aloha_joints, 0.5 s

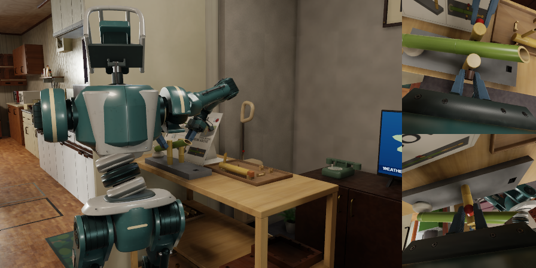R joints -50 114 26 78 -32 83 -112, 407 -409 130, -18 59 -79, -97 -22 6, 20. L joints 89 -14 -94 77 -96 55 -164, 377 -274 128, 8 -52 -85, -98 -22 5, 20. Torso joints 353. Base. Camera -1180 229 433, 90 -41 -15, -41 -91 -1
[1.559, -0.247, -1.636, 1.338, -1.668, 0.959, -2.862, 0.19, -0.881, 1.985, 0.460, 1.364, -0.567, 1.456, -1.952, 0.19, 0.353, 0.000, 0.000, 0.000]

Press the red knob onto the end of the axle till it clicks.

[1.555, -0.265, -1.636, 1.310, -1.662, 0.961, -2.877, 0.00, -0.875, 1.985, 0.459, 1.384, -0.567, 1.443, -1.938, 0.00, 0.353, 0.000, 0.000, 0.000]
